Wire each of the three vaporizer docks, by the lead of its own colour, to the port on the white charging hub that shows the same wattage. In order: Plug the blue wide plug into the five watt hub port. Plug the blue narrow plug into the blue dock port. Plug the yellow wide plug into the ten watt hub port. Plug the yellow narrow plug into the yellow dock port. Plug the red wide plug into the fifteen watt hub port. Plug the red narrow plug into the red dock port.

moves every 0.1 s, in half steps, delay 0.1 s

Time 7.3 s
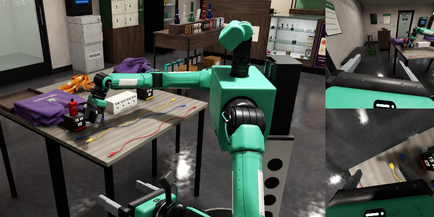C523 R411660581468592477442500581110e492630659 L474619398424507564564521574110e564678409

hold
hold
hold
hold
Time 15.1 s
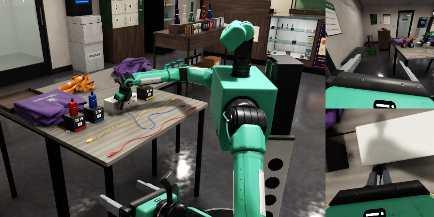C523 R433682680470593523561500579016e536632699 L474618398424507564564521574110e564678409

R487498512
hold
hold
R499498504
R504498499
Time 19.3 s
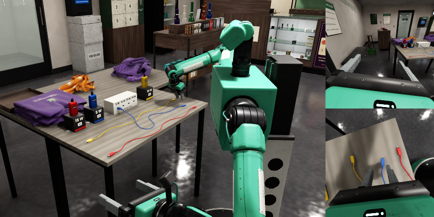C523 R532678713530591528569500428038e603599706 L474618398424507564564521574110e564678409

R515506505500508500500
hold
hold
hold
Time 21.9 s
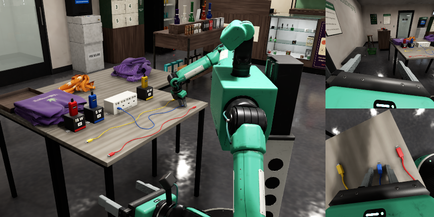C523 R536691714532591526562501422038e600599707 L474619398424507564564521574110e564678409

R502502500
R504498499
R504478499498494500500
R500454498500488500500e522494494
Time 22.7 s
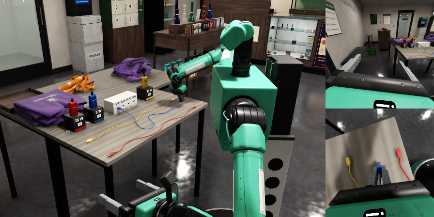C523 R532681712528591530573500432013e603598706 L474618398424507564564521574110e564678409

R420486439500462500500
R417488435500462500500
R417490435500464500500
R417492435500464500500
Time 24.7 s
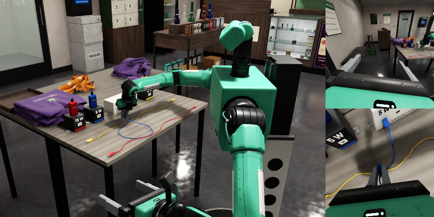C523 R442680643476591534581499559012e521635689 L474618398424507564564521574110e564678409

R430512474498468502500
R440510502500474502500
R453506519500482502500
R467504524500490502500
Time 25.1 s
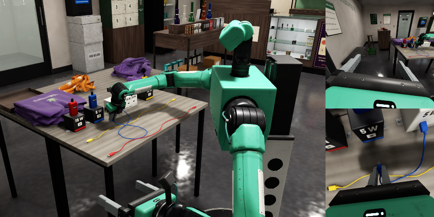C523 R426682636469591527565499576012e513636682 L474619398424507564564521574110e564678409

R477500522
R484500517
R492498511
hold
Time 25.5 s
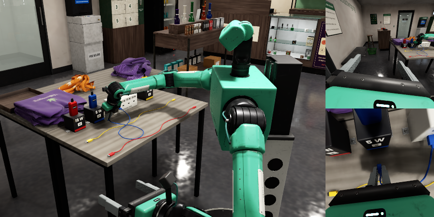C523 R420683640468591526561500579012e512636682 L474618398424507564564521574110e564678409

R502498502
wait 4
R504498503
hold
hold
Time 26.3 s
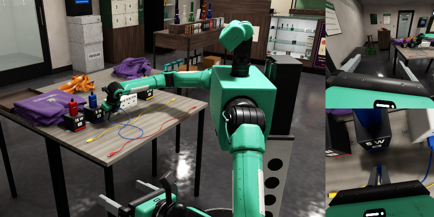C523 R420683641467591526561500579012e512636682 L474618398424507564564521574110e564678409

R502500502
hold
R492498509
R477498522
R468498528
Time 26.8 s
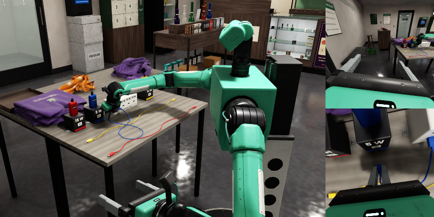C523 R419683642468591526561499579012e512636682 L474618398424507564564521574110e564678409

R468498528
R473496523
R480496518
R487496514
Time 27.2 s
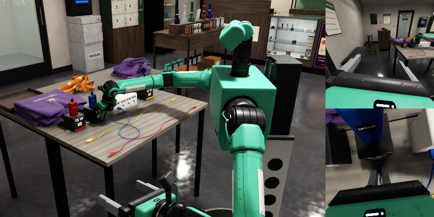C523 R412683647468591526561500579012e510635680 L474618398424507564564521574110e564678409

R490498510
R487498512
R485500515
R485500515
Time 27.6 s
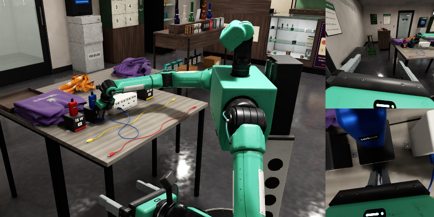C523 R410683649468592525561499579012e509635679 L474618398424507564564521574110e564678409

hold
hold
R489500512501500504500
hold
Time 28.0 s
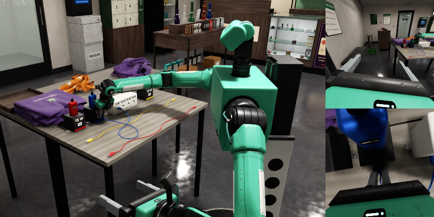C523 R409683649469592525561499579012e508635678 L474618398424507564564521574110e564678409

hold
R496500507
R504500503
R504500501
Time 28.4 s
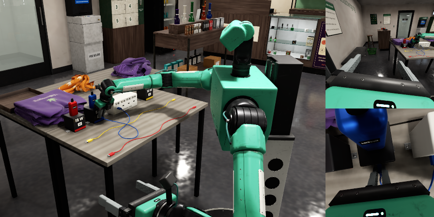C523 R409683649468592525561500579012e508635679 L474618398424507564564521574110e564678409

hold
hold
hold
hold
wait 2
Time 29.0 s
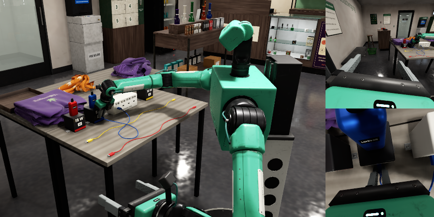C523 R409683649467591525561500579012e509635679 L474618398424507564564521574110e564678409

R504500501
hold
hold
R504500501500500498526
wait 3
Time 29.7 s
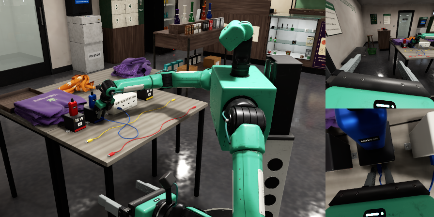C523 R410683649468591526561499579035e509635679 L474618398424507564564521574110e564678409

R507486497500498500500
R514466491500494500500
R519452485498486500500
R522448482498476500500
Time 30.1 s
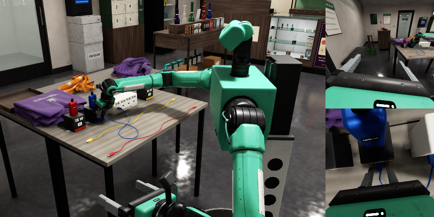C523 R411680648467591525559499580038e510634680 L474618398424507564564521574110e564678409

R519450477500468500500
R514458468500464500500
R512466462500462500500
R509472453498464498500
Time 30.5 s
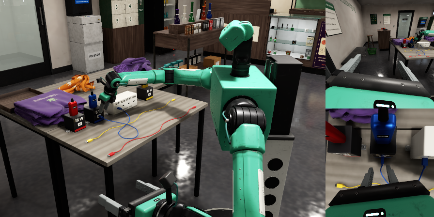C523 R415670642462591517540499591038e512630683 L474618398424507564564521574110e564678409

R507474446498464498500
R503478444500464500500
R502484441500462500500e486490489
R501490443498462500500
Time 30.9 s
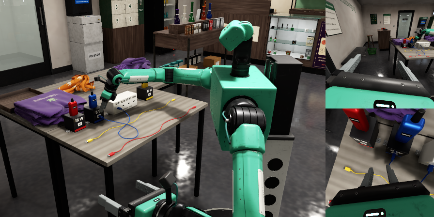C523 R416664631460591506514499599038e511629683 L474618398424507564564521574110e564678409

R497494444498464500500
R494502446500464498500
R492508447500464498500
R492514449498464500500
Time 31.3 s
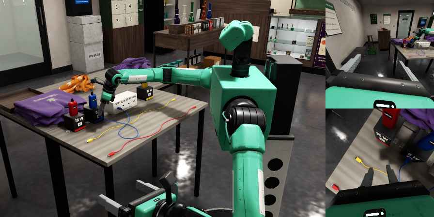C523 R415663619460592495486499599038e507628679 L474618398424507564564521574110e564678409

R489520453498464500500
R487522455500464500500
R486526456500464500500
R486528456500462500500
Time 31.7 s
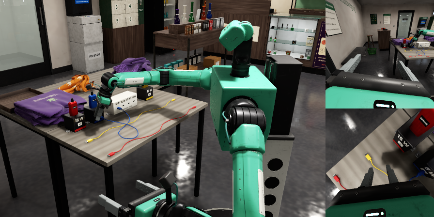C523 R412668608464592485460499592038e503630674 L474618398424507564564521574110e564678409

R486532456498464500500
R483532460498466500500
R485532464500468500500
R487528471500472500500
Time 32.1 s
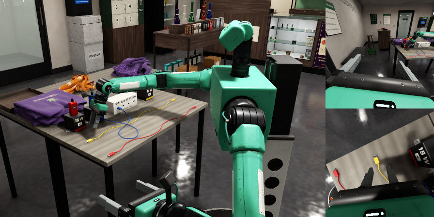C523 R408675598470592475437500578038e499634667 L474618398424507564564521574110e564678409

R490522478500478500500
R493514484500484500500
R498508491500490500500
hold
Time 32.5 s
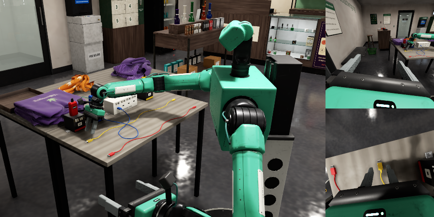C523 R405680593474592471425500566038e495636662 L474618398424507564564521574110e564678409

R502500500
hold
hold
R502498502
hold
R501496504
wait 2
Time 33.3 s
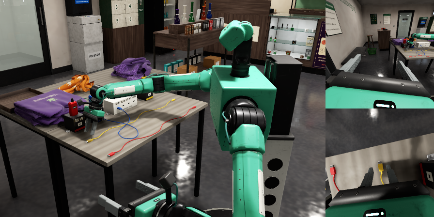C523 R405680593475592470424500564038e495636661 L474618398424507564564521574110e564678409

hold
R502520500
R502542500
R502546500
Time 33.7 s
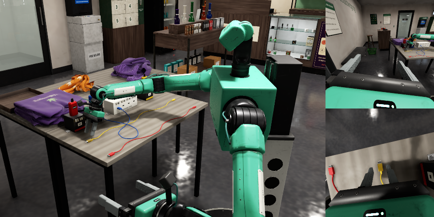C523 R405683593475592470424500564038e495637661 L474618398424507564564521574110e564678409

R500536502
R502528502
R502520502
R502508502
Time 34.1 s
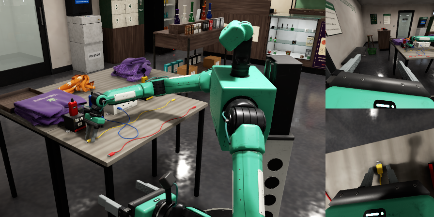C523 R405691593475592470424500564038e496641660 L474618398424507564564521574110e564678409

R502504500
hold
hold
R502502500500500500462
R502500500
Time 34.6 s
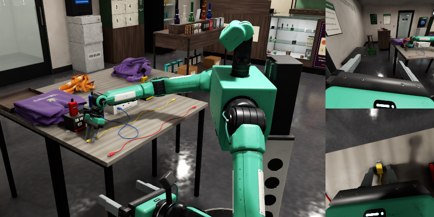C523 R405691593475592470424500564037e496641660 L474618398424507564564521574110e564678409

hold
R499496504500502502500
R495478507500506502500
R492454511500512500500
